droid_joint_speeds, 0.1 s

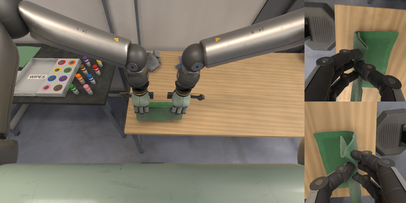R joints 110 27 -121 122 -62 4 2, 426 -121 956, 0 0 -100, -100 2 0, 3, tips 0 -10 145, 23 1 145, 0 11 147, -23 0 146. L joints 108 16 -117 115 -63 7 5, 428 48 956, -1 0 -100, 100 -3 -1, 1, tips 0 10 144, 23 0 144, 0 -9 147, -23 1 145. Torso joints 786. Base. Head 0 57. Camera 125 -1 1499, 54 0 -84, 0 -100 0

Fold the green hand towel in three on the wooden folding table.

[0.00, 0.00, 0.00, -0.01, 0.00, 0.01, -0.01, 1.00, 0.000, 0.000, 0.000, 0.000, 0.000, 0.000, 0.000, 0.000, 0.000, 0.000, 0.000, 0.000, -0.02, -0.02, 0.00, -0.01, 0.01, -0.02, 0.01, 1.00, 0.000, 0.000, 0.000, 0.000, 0.000, 0.000, 0.000, 0.000, 0.000, 0.000, 0.000, 0.000, 0.000, 0.000, 0.000, 0.00, 0.00, 0.00]
